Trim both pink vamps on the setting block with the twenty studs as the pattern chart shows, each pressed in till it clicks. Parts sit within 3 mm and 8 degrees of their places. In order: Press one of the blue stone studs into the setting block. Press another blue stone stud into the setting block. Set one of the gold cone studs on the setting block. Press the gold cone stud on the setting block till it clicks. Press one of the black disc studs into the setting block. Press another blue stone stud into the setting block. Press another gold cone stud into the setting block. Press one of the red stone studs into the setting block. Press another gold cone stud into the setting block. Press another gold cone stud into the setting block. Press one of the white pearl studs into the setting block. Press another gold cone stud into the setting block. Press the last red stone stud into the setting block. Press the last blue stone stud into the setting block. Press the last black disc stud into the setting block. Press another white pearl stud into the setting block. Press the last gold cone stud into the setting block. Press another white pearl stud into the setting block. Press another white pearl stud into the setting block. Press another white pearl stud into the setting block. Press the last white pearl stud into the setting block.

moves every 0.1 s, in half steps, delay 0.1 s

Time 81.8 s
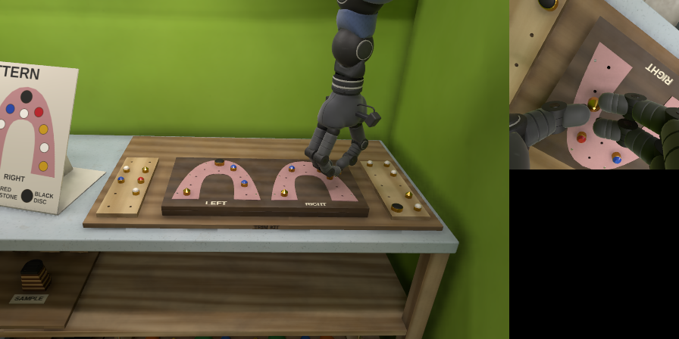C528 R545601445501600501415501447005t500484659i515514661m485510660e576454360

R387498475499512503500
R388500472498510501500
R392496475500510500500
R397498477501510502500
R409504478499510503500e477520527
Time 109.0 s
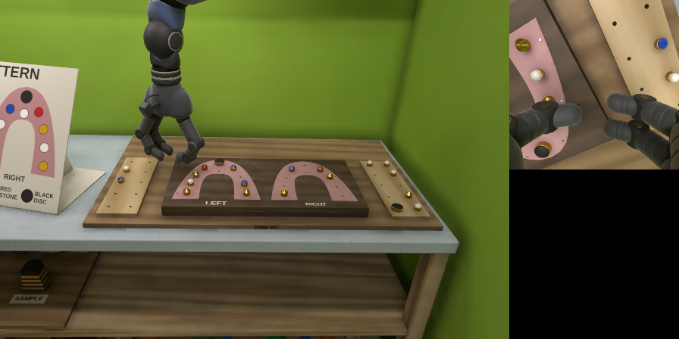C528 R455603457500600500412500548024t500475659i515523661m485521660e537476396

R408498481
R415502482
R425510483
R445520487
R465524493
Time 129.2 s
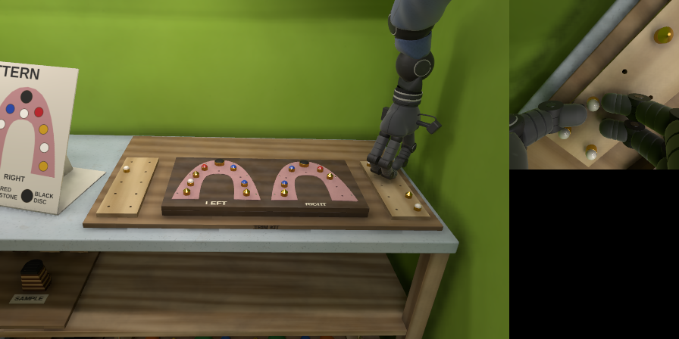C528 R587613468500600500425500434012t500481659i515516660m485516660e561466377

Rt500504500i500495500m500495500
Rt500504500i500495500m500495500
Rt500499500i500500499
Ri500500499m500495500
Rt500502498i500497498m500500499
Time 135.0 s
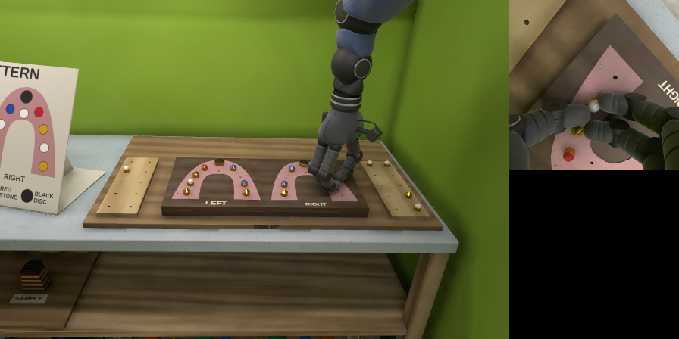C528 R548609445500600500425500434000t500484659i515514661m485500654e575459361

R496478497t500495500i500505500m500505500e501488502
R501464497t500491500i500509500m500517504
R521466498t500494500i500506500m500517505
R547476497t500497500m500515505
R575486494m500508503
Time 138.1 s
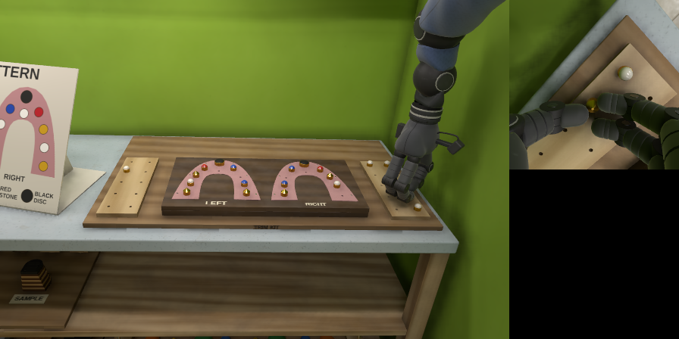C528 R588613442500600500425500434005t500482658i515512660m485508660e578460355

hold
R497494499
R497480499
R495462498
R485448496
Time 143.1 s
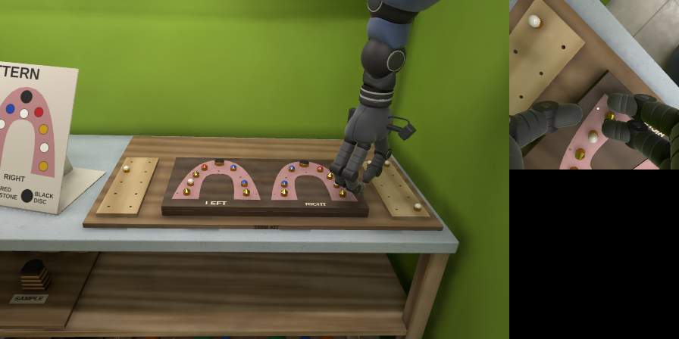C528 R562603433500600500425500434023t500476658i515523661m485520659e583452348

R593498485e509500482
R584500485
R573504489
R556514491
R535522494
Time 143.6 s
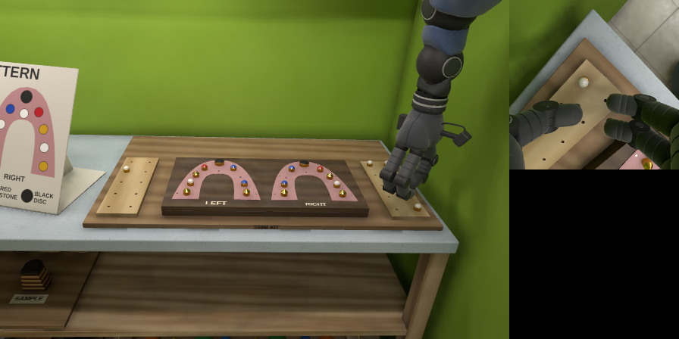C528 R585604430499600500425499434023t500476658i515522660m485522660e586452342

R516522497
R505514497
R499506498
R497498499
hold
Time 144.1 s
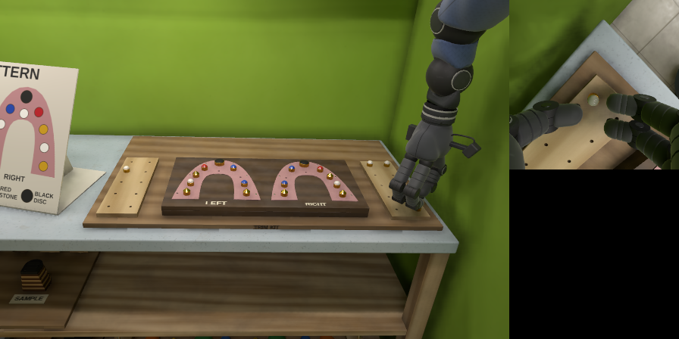C528 R589609430499600500425500434023t500476658i515522660m485522660e585455343

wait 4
R497498499
hold
hold
hold
R497506499t500505500i500495500m500496500
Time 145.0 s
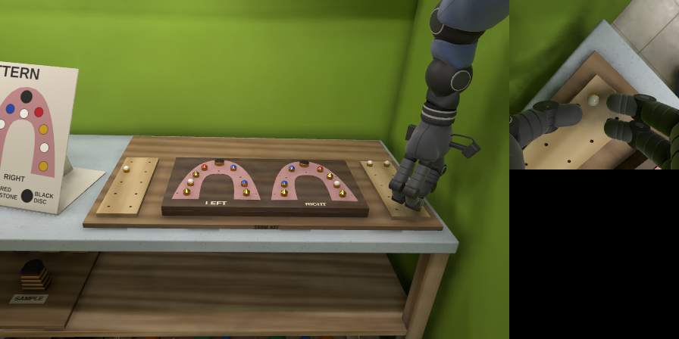C528 R588609430500600500425500434023t500476658i515522660m485522660e585455343

R497516499
R497518499t500505500m500496500
R497512499t500503500i500495500m500496500
Rt500503500i500495500m500496500
Rt500503500m500496500
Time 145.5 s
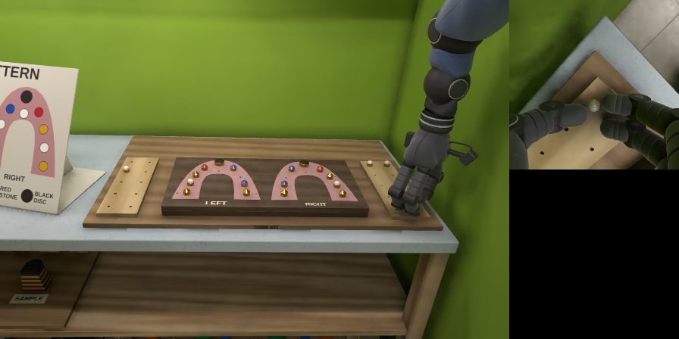C528 R589613430500600500425500434013t500481658i515517660m485518660e584458344

Rt500503500i500495500m500496500
R497496499t500504500i500495500m500496500
Rt500499500i500501500m500496501
Ri500500499m500496500
Rm500495500
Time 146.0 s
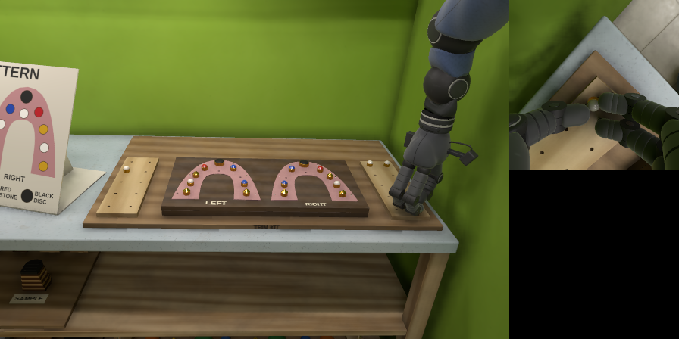C528 R588613430500600500425500434006t500484659i515514661m485512660e584458344

Rt500502499i500499499m500500499
Rt500503499i500498500m500500499
Rt500506500i500496501m500498501
R497492499t500502499i500499499m500499500
R497480499
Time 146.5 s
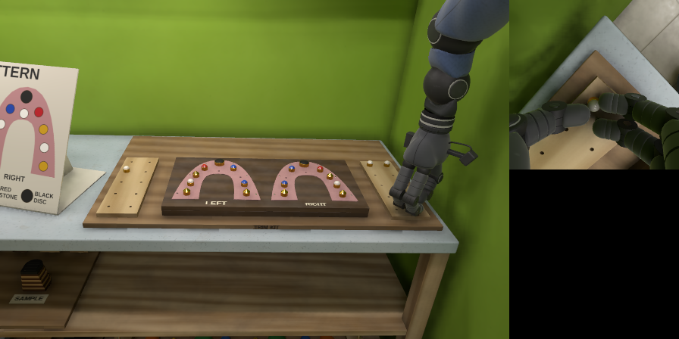C528 R589613430500600500425500434004t500485660i515514661m485509660e584458344

R496464500500502500500m500500499
R484450503500510500500t500502499i500496499m500498500
R470446508500520500500i500496499e502480504
R443458519500526500500
R417474530500530500500
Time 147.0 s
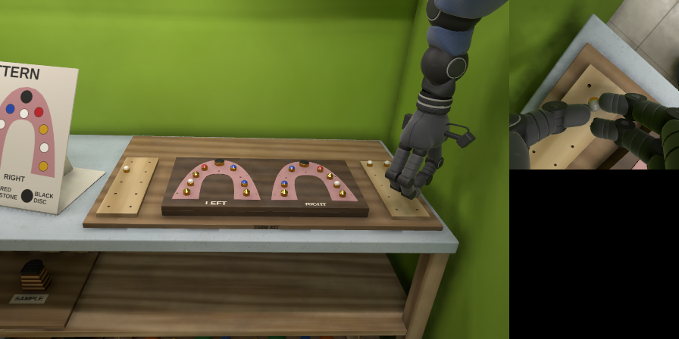C528 R584603432500600501419500442003t500484659i515514661m485507660e586453342

R405490533497530499500
R404496536498530501500
R401498535500530500500e476520545
R403496534500532500500e474518546
R403496534500532500500e470520548
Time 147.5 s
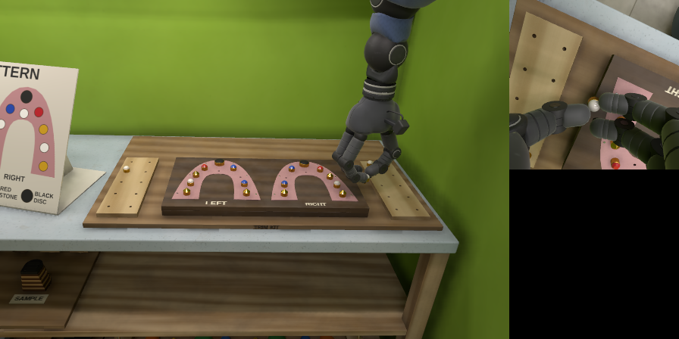C528 R560602441501600500406501467003t500484659i515514661m485506660e581455350

R403496534501530502500
R402498532501530502500
R404498532500530500500
R411500533500530500500e464524549
R422504527500530500500e466524544
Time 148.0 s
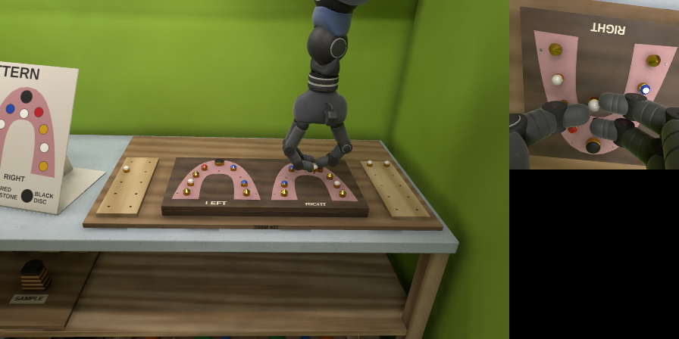C528 R534601450500600500400500495003t500484659i515514661m485506660e574461362

R439510521500526500500e471526532
R458516514501520502500e477526522
R476518505501512502500
R489514501500506500500
R496506500
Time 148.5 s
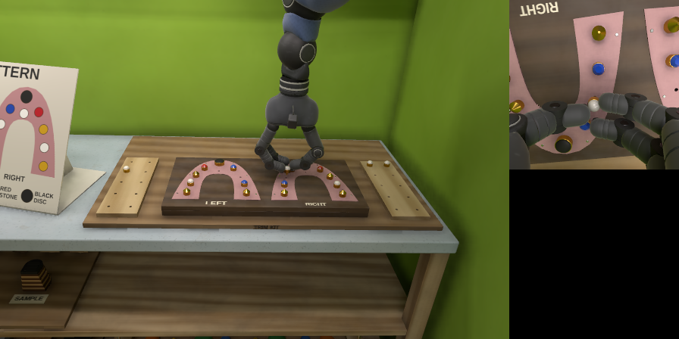C528 R523606454500600500401500514003t500484659i515514661m485506660e567466370

hold
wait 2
R497500499
R497504499
R497506499
R497504499
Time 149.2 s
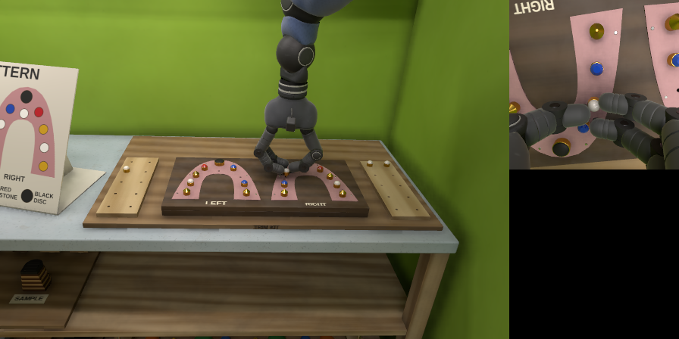C528 R522607454500600500401500514003t500484659i515514661m485506660e566468370

R496500497
hold
hold
R497500499500502500500t500503498i500495497m500499499
R497504499t500508496i500491495m500496497
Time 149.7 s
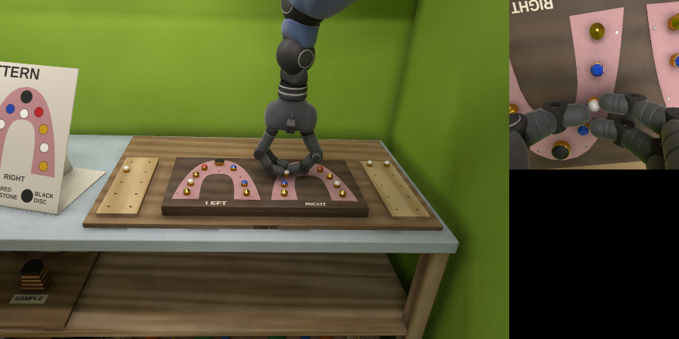C528 R522608454500600500401500514003t500484659i515514661m485506660e566468370

R497506499t500513493i500487493m500492495
R497506499t500515491i500486492m500491495
R497508499t500515491i500485491
R496510497t500515491i500484491
R496512497
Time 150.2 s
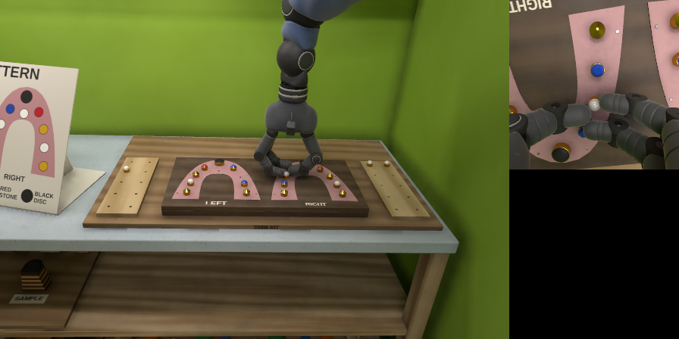C528 R523609454500600500401500515000t500485659i515515660m485499655e566469370

hold
Rt500516491i500485493
R495510498
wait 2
R495506498t500508496i500492497m500499499
R495502498t500499500i500499500m500499500
R495500498t500498500i500501500m500502500
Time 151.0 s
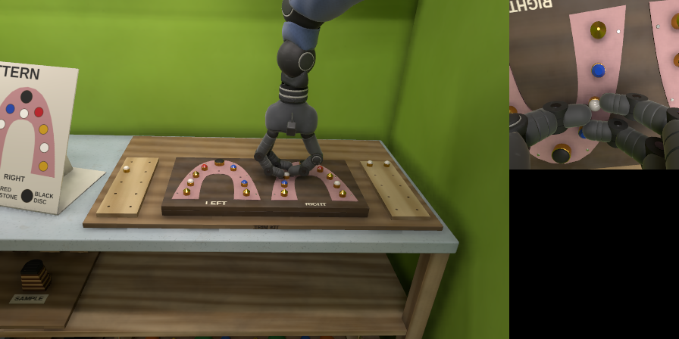C528 R523609454500600500401500515000t500485659i515515660m485499655e566469370

R495494498t500497500i500503500m500503500
R496478497t500496500i500505500m500505500
R493462499t500493500i500509500m500514502
R470464502t500493500m500519504
R440476505i500504500m500517504
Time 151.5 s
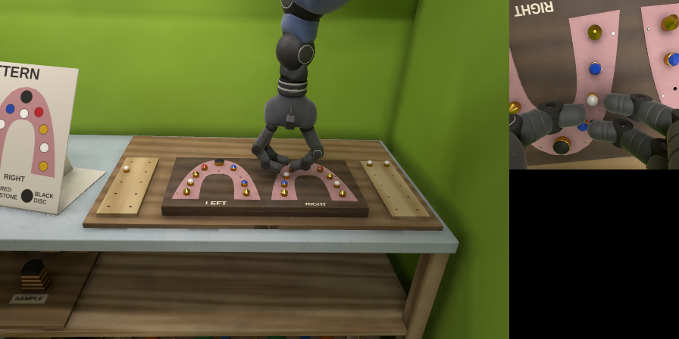C528 R522605454500600500401500515012t500479659i515521660m485507656e567467370

R411488510499502498500t500498500m500511503e466508539
R395494514e457510548
R385496512500502500500m500503501e451514551
R385498510500504500500e449518550
R387498511e444520550
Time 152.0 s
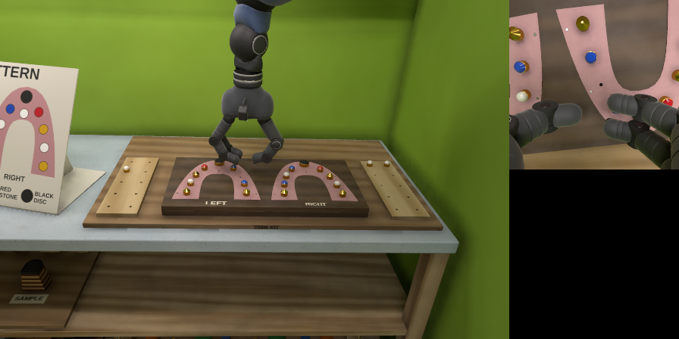C528 R497603457500600500401500517024t500475659i515523660m485522660e558469379

R387498511500502500500e442522549
R387496511500502500500e439520548
R385498512500504500500e433518551
R385498512
R387498511500502500500
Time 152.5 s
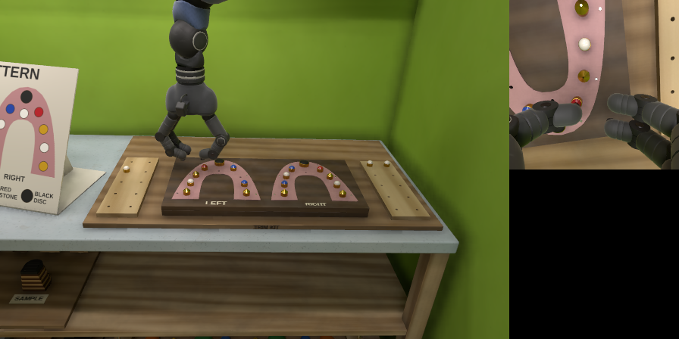C528 R467603460500600500402500520025t500476659i515523660m485522660e542473393

R387498511500502500500
R387498511
R395502509500502500500e425516539
R410506508500504500500e430512534
R431516505
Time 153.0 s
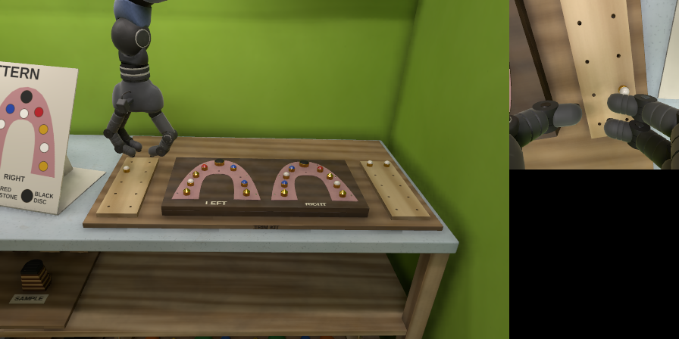C528 R438603463500600500402500522025t500476659i515523660m485522660e522478405

R453524503
R476524501
R489516501503502501500
R497506499
R496500497500500500500
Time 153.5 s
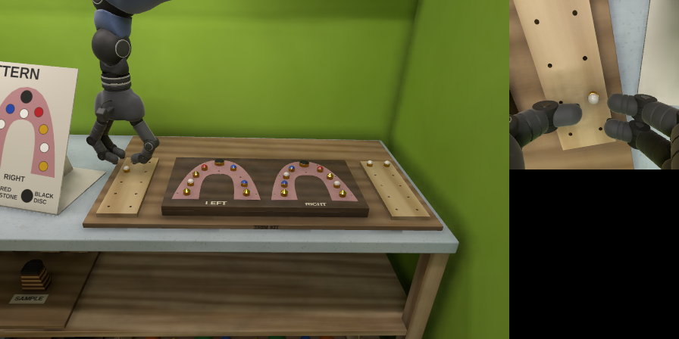C528 R430609464500600500403500524025t500476659i515523660m485522660e513482408

R497498499
hold
hold
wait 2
R499498498
hold
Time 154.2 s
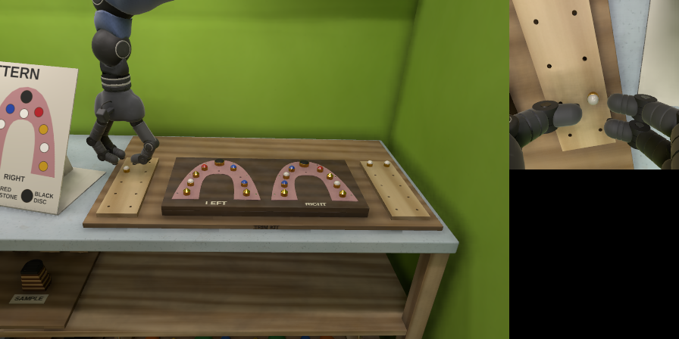C528 R430609464500600500403500523025t500476659i515523660m485522660e512482408

hold
hold
R496510497t500506500i500495500m500495500
R496520497
R497520499i500495500m500495500
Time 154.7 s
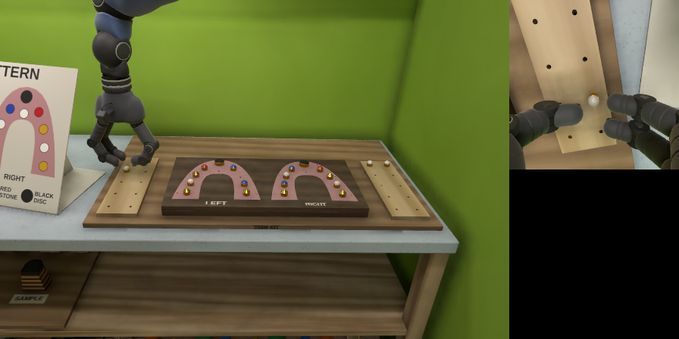C528 R430610464500600500403500523023t500476659i515522660m485522660e512483408

R499512498t500503500i500495500m500495500
Rt500503500i500495500m500495500
R499500498i500495500m500495500
R497498499t500504500i500495500m500495500
R497498499t500504500i500495500m500495500
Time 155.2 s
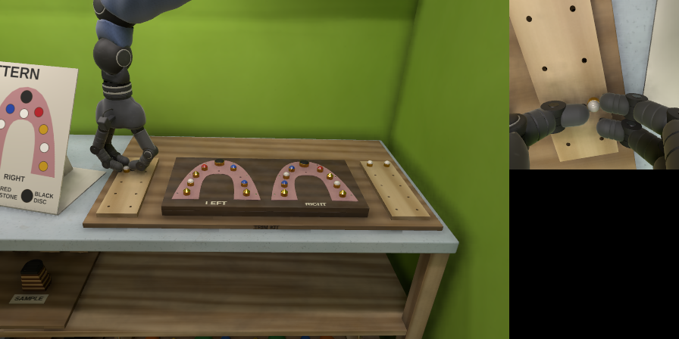C528 R430613464500600500403500523008t500483659i515515660m485514660e512485407

Rt500499500i500499500m500495500
Rt500501499i500498499m500500499
Rt500502498i500497498m500500499
hold
Rt500503498
hold
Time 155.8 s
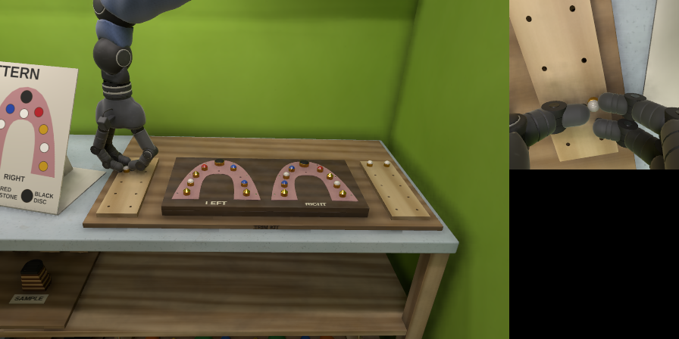C528 R430613464500600500403500523005t500484659i515513661m485510659e512485407

R497496499
R497480499t500503499
R499464498500498500500
R513450496500488500500
R532446493500478500500
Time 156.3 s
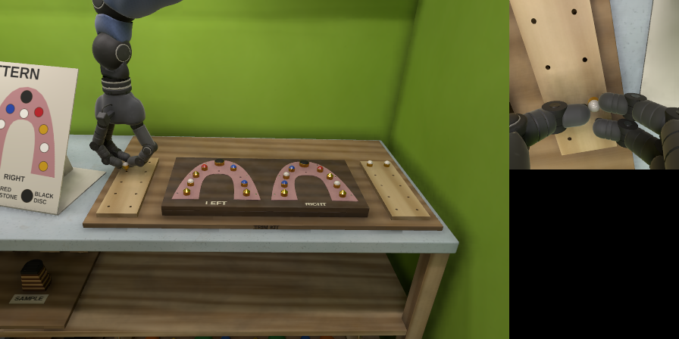C528 R430610464500600500403500523005t500484659i515514661m485510659e513483408

R564458491500470500500e557456485
R592480484500466500500e572462474
R607492481500466500500e578468464
R609496477498464501500
R608496480499464498500
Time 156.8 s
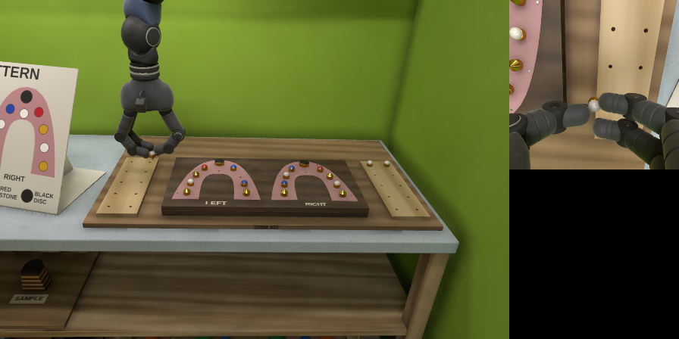C528 R446602461500600501400500499005t500484659i515514661m485510659e530473402

R607500478499464498500
R606498479500466500500e567472456
R606496479500466500500
R598498481499464498500
R588502484499466498500
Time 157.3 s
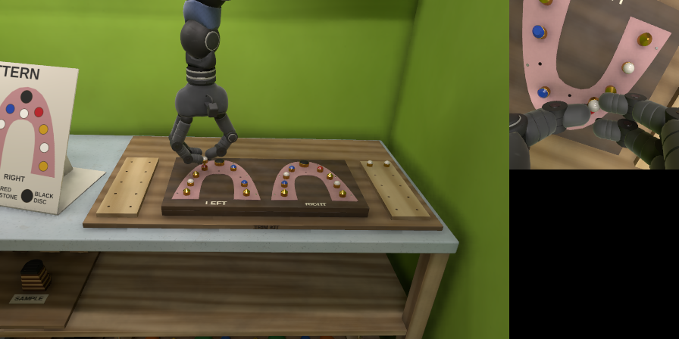C528 R478602455500600500407500464005t500484659i515514661m485510659e549465390

R565510488500470500500
R547518490500476500500
R526518494499486498500
R508512498499492498500
R499506498
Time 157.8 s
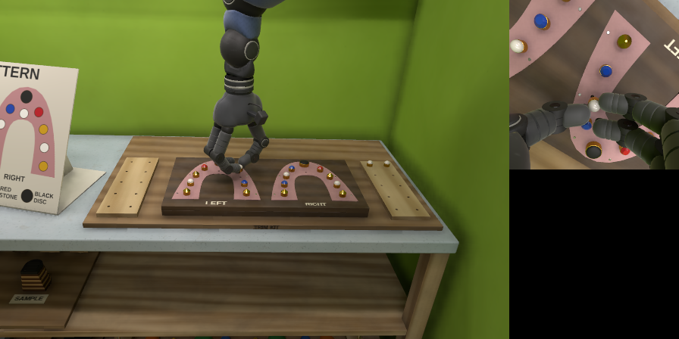C528 R495605453500600500419500442005t500484659i515514661m485510659e557463383

hold
hold
hold
R497498499
R497500499
R497504499e498500501
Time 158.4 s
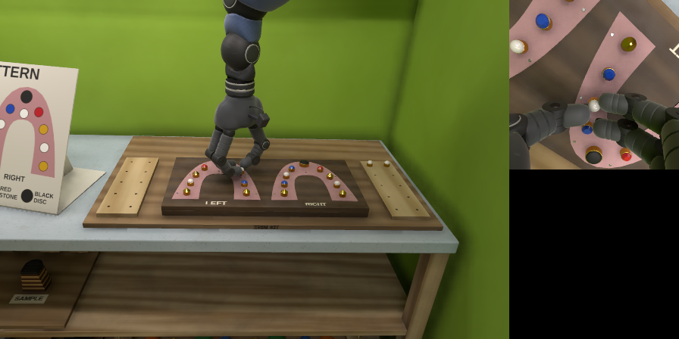C528 R496606452500600500420500441005t500484659i515514661m485510659e556463383

R497508499
hold
hold
hold
R497502499t500505497i500493496m500497499
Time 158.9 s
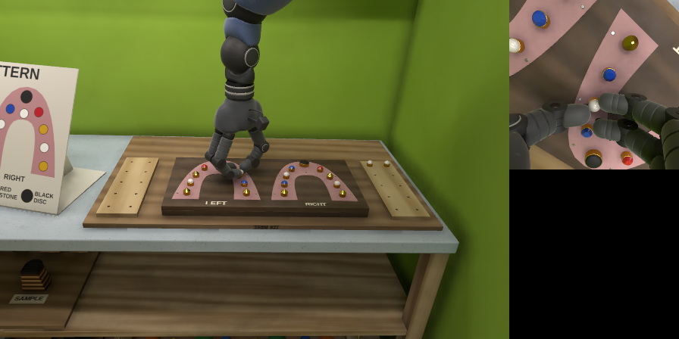C528 R496608453500600500420500440005t500485659i515514661m485510659e556463384

R497506499t500510494i500489494m500493497
R497508499t500515491i500485492m500490495
R497506499i500485492
R496510497m500494497
R496512497i500483491
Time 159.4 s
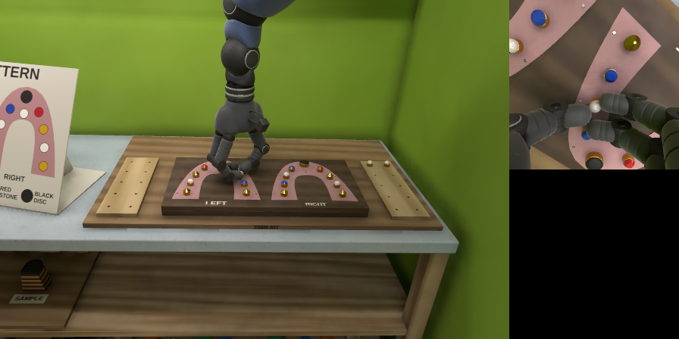C528 R496609453500600500420500441000t500485659i515515661m485501655e555464384

R496512497m500498499
R496512495
hold
Rt500515491i500484493
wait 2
R494508496t500508496i500491497m500499500
R494504496t500499500i500499500m500499500
R494500496t500498500i500501500m500502500
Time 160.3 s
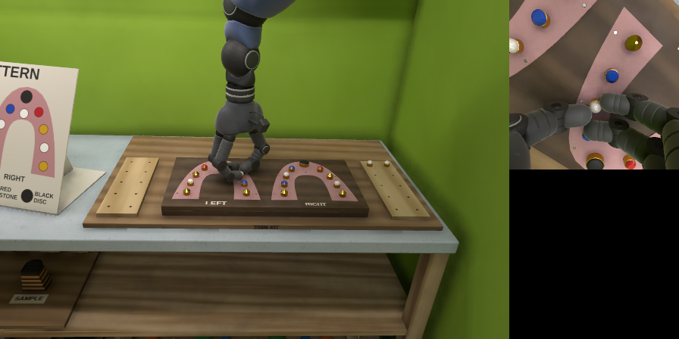C528 R496609453501600500420500441000t500486658i515515660m485500655e555464384

R496494495t500497500i500503500m500503500
R496478497t500496500i500505500m500505500
R502464499t500492500i500508500m500514502
R521466507500492500500i500507500m500518504
R546478513500484500500i500504500m500516504
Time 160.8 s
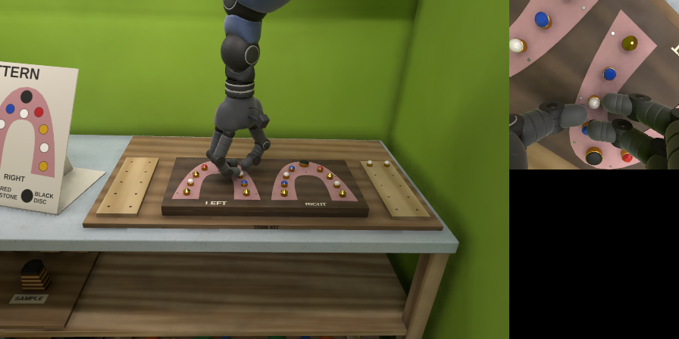C528 R496606453500600500420500441009t500481659i515519660m485505655e556462383

R571488523500478500500m500510503e514480488
R589492527500476500500m500505502e514480488
R595496529500476500500e513482489
R595498529500476500500e508486494
R593494530502476499500m500501500e505488497
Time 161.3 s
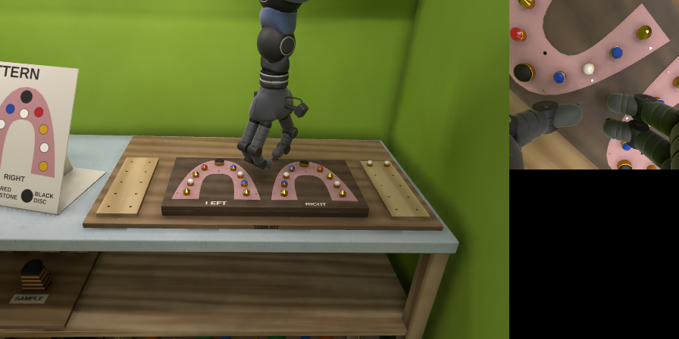C528 R515603459500600500432500426024t500475658i515523661m485521660e560456380

R595494529502476499500
R594496527501476497500
R595496529501476497500
R593496530502476499500
R595496529500476500500
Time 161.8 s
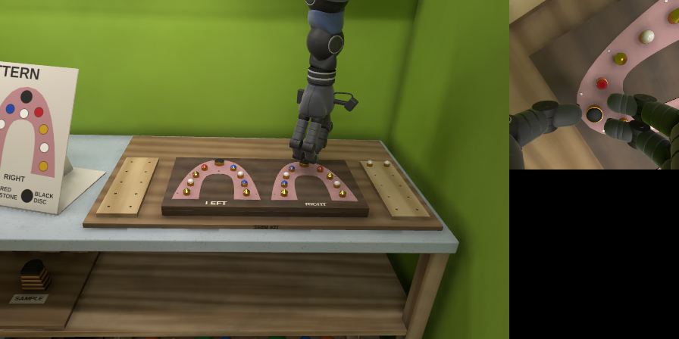C528 R541603467500600500451500413025t500475659i515523661m485522660e561453380

R595496529501476497500
R592496528501476497500e480526514
R584500526502476499500e478536518
R575506521502476499500e473542522
R554516516501480497500e469550522
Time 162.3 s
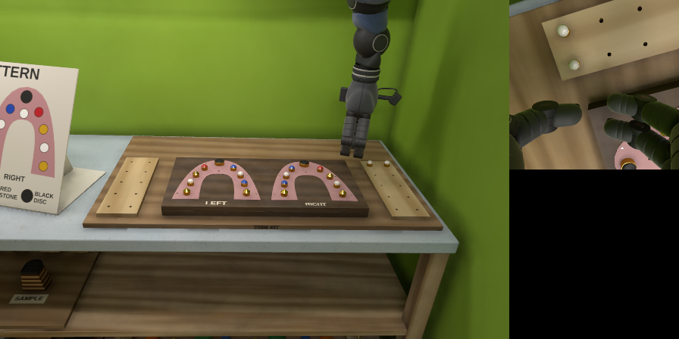C528 R567603476499600500472499404025t500475659i515523661m485522660e558456383

R533524508501484497500e469550522
R515522504501490497500
R504514500501494497500
hold
hold
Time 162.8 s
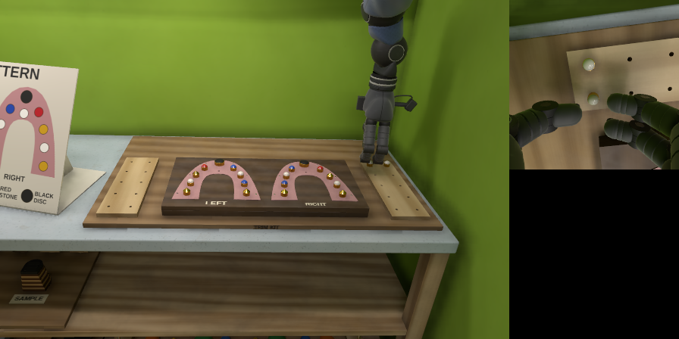C528 R576609478500600500485500401025t500475659i515523661m485522660e553464386

hold
hold
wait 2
R495496498
hold
hold
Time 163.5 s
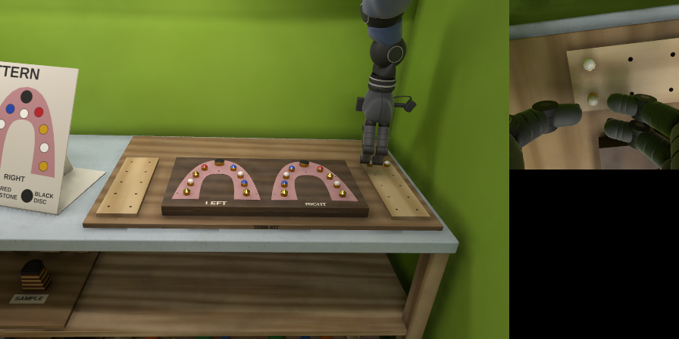C528 R576609478500600500485500401025t500475659i515523661m485522660e553464386

hold
R497508499t500505500i500494499m500495500
R497518499
R496518497t500505500
R499510498t500503500i500495500m500495500
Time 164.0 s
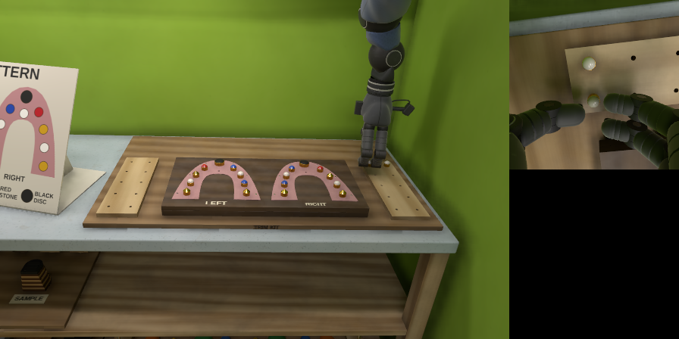C528 R576611479500600500485500401018t500479659i515519660m485519660e552466387

Rt500503500i500495500m500495500
R496498497t500503500
Rt500504500i500495500m500495500
Rt500504500i500495500m500495500
Rt500499500i500501500m500495500
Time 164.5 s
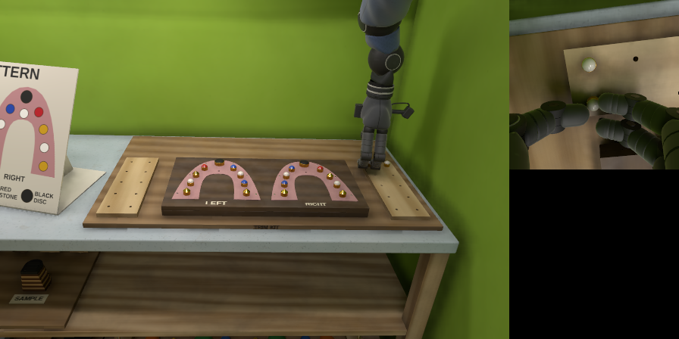C528 R576613479500600500485500401007t500483659i515513660m485512660e551467387

Ri500500499m500495500
Rt500502498i500498498m500500499
Rt500503498i500497499
Rt500503499
hold
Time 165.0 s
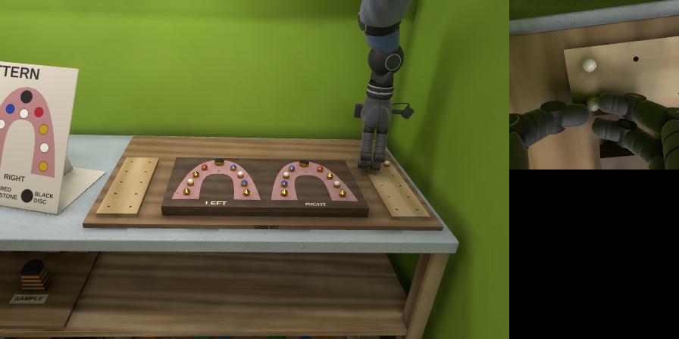C528 R576613479500600500485500401005t500483659i515513660m485509659e551467387

hold
hold
R498480496
R496462495
R488446493500492500500
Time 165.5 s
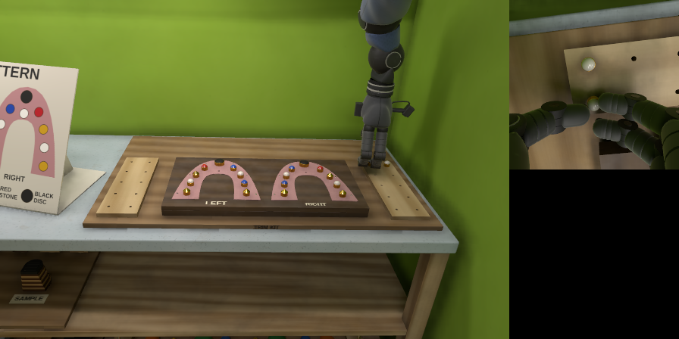C528 R576611479500600500485500401005t500484659i515513661m485510659e552466387

R471448485500480500500
R446458475500474500500
R422476463498472501500
R411488459498472501500
R409494460500470500500
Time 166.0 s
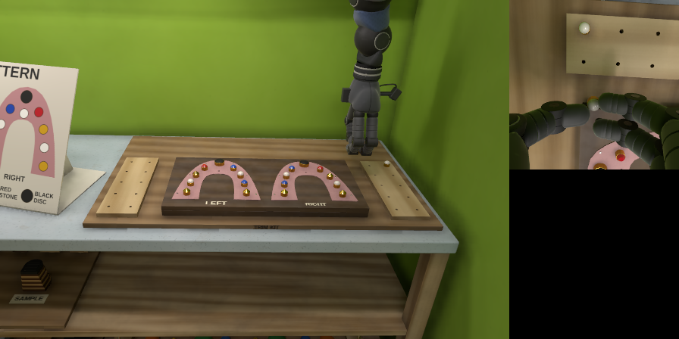C528 R563601472501600500505500400005t500484659i515513661m485510659e560454381

R408498458498470501500
R410498457498470501500
R416500461498470501500
R427504465499472503500
R442512473499476503500e502526495
